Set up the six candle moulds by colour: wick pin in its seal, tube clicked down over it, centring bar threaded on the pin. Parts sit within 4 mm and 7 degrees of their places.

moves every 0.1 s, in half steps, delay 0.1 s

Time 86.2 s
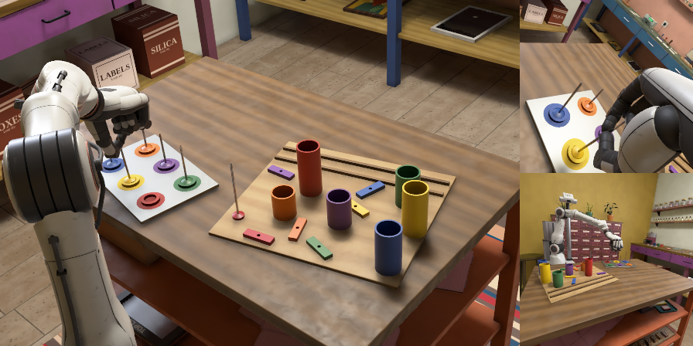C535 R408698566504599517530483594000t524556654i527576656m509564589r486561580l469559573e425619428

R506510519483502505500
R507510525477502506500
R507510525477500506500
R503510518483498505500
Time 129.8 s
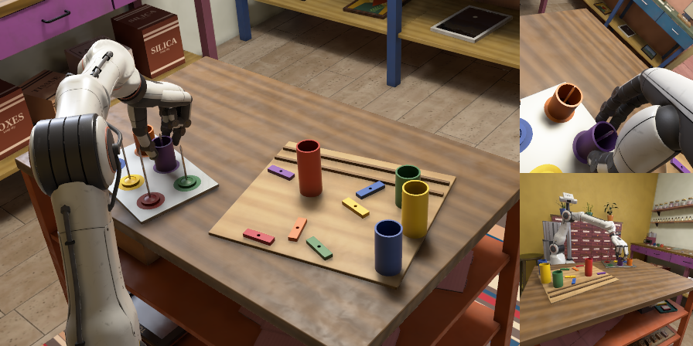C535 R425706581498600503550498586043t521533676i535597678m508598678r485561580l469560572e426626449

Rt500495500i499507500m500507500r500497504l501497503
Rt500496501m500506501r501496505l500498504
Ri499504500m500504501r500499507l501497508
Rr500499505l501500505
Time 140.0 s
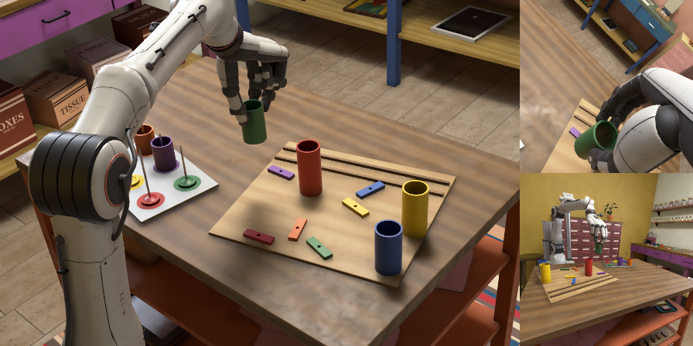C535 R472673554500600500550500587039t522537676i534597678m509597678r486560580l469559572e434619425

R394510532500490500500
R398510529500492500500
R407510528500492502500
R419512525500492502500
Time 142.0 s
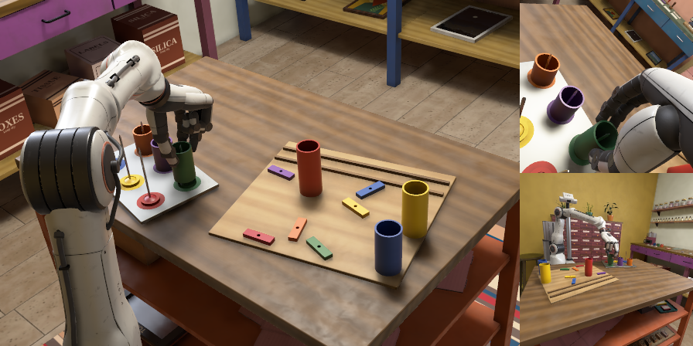C535 R438701563499600502541499591039t521537676i534597678m510597678r485561579l469560572e430620430

R501502504
hold
hold
R500506502
R502512502
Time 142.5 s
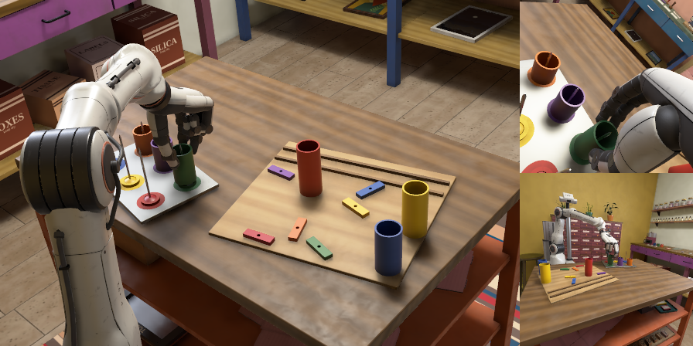C535 R438702563499600502541499591039t521537676i534597678m510597678r485561579l469560572e430620430

R503514504
R501516504
R500520502
R500522502
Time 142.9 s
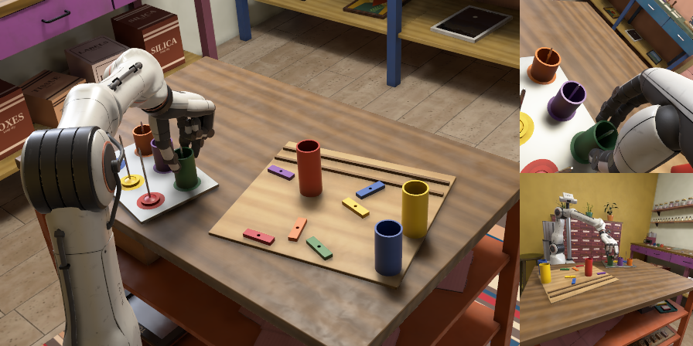C535 R439704563499600502541499591039t521537676i534597678m510597678r485561579l469560572e430620430

R500528502
R500536502
R500542502t504535489i498484496m499482494
R500546500
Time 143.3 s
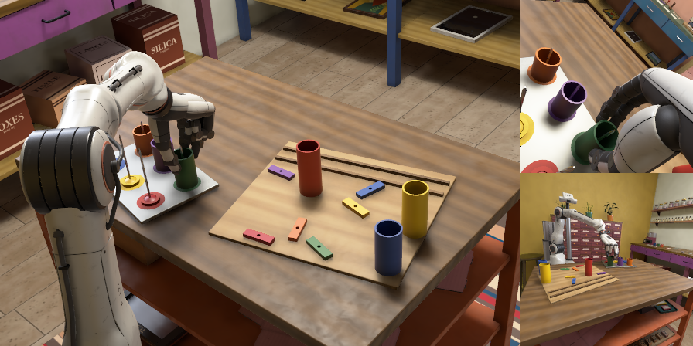C535 R439705563499600503541498591038t521536676i534596677m510596677r485561579l469560572e430620431

R500546500
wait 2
R500538502
R500532502
R500522502
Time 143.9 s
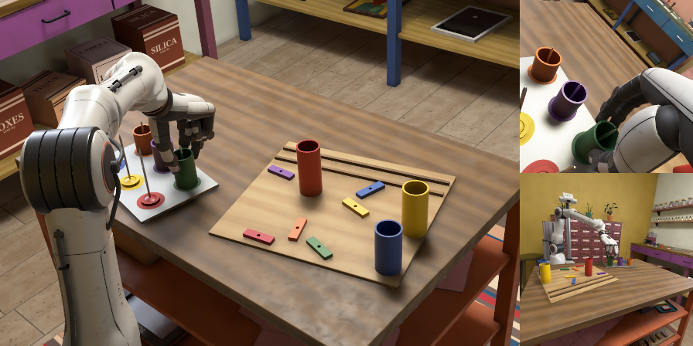C535 R439705563499600503541498591038t521536676i535595677m509596677r485561579l469560572e430620431

R500512500
R500504500
R500500502
R500498502
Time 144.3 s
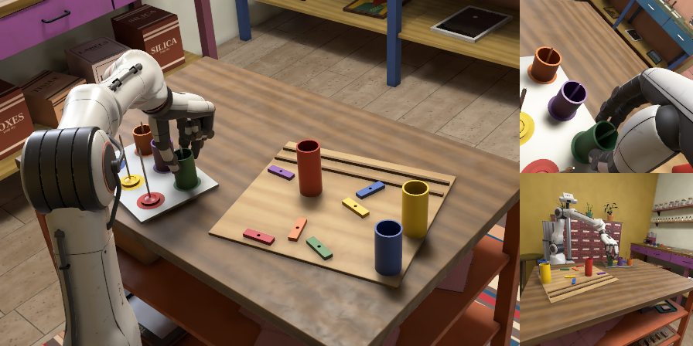C535 R439704563499600502541499591039t521536676i535596678m509596678r485561579l469560572e430620431

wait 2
R500502502
R500506502t502527493i497488497m499486495
Rt501509498i499496499m500495498
Rt500499500i500501500m500501500
Rt500499500m500501500
Rt500498500i500502500m500502500
Rt500498500i500502500m500502500
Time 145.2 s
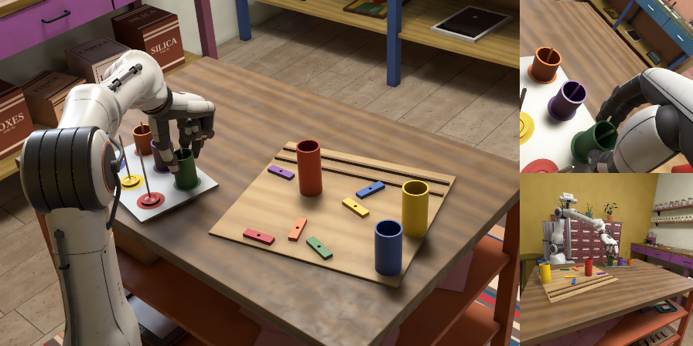C535 R439704562499600502541499591044t522534676i535599678m509599678r485561579l469560572e430620430

Rt500495500i500505500m500505500r500499502l500499502
Rt500495500i499506500m500505500l500500504
R499504504i499503500r500497508l500498505
Rt500499500m500501500r500498506l502497508
hold
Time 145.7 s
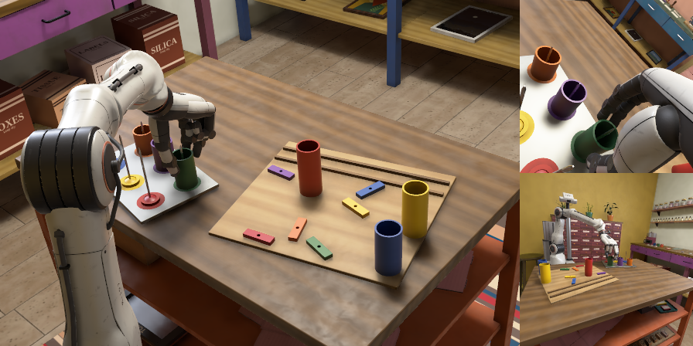C535 R439705562499600502541499591054t521529676i534604678m509604678r485558585l468558577e430620430

Rr500500503l501500504
Rr500500503l500500503
Rr500500503
Rr500500503
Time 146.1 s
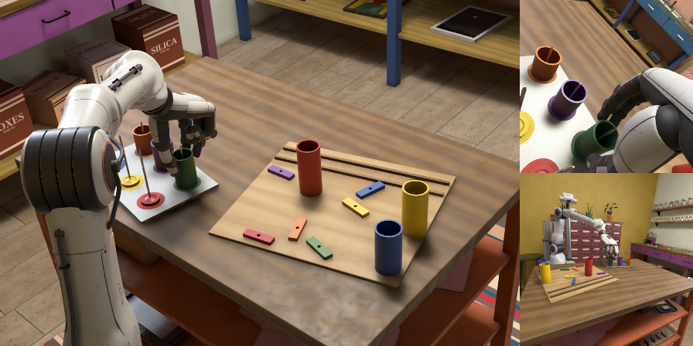C535 R439705562499600502541499591054t521529676i534604678m509604678r486558590l469556583e430620430

R501502504r500500503l501499501
R501492504
R500478502r500500502
R500468500
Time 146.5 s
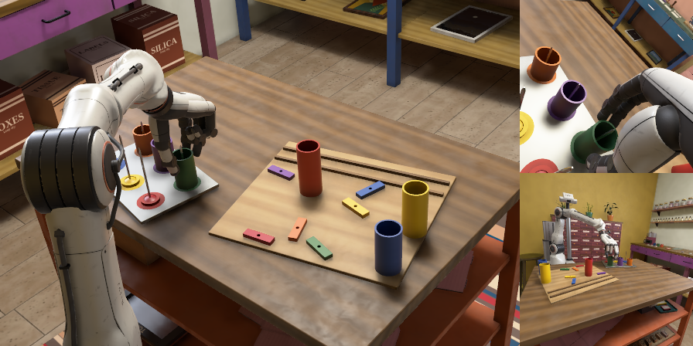C535 R439703562499600502541499591054t521529676i534604678m509604678r486558593l470555585e430620430

R506464497
R524470487
R543478471
R563484454
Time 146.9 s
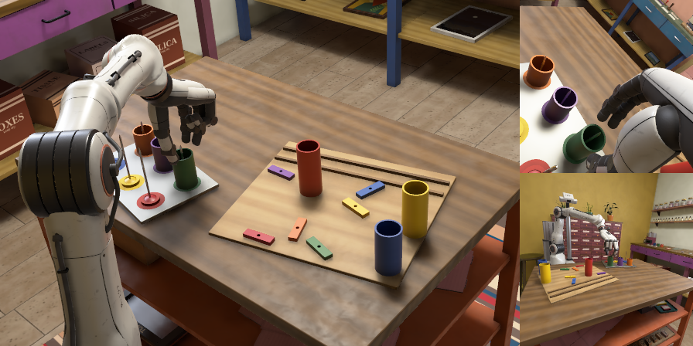C535 R441696561499600502541499591054t521529676i534604678m509604678r486557594l470555585e430619427

R575488445
R582490440498500498500
R582494440
R580496440
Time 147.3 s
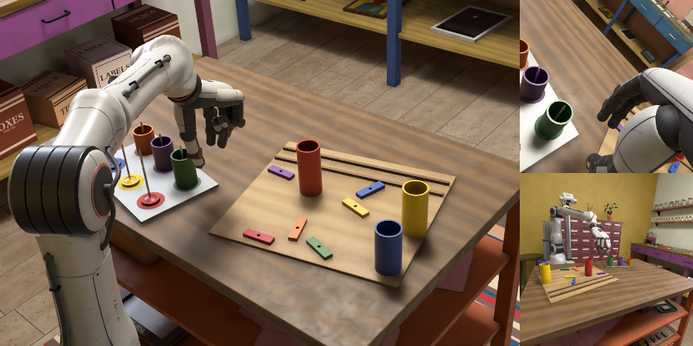C535 R457692548499600502541499591054t521529676i534604678m509604678r486557594l470555585e431617416

R582498440
R582498440
R582498440
R581498442
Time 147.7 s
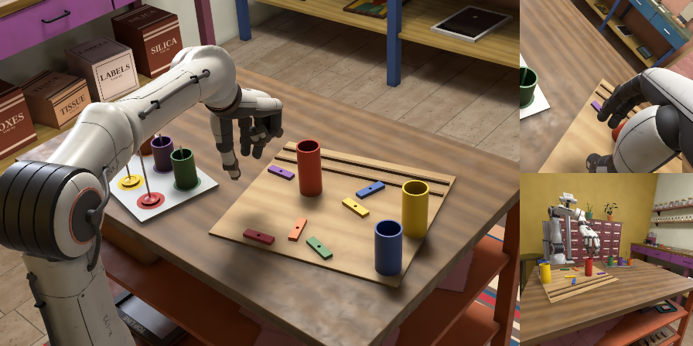C535 R475691534499600502541499591054t521529676i534604678m509604678r486557594l470555585e429617408

R582502440
R582500440
R582500440
R582502440496500499500
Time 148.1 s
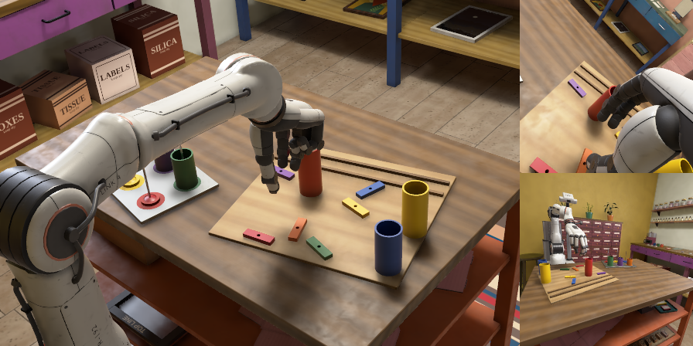C535 R493690520499600502541499591054t521529676i534604678m509604678r486557594l470555585e426617405

R582502440
R581502442
R583502442
R581502442
